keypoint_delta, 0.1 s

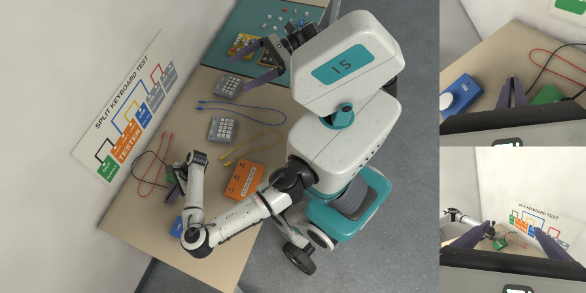R -54 814 726, -92 20 -33, -32 5 94, 128. L -377 1200 445, -59 76 -26, -41 0 91, 9. Base. Camera 2017, -12 87 48, 99 14 0

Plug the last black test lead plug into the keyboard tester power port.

R500500500 L499492501505500493497500509 B500500500
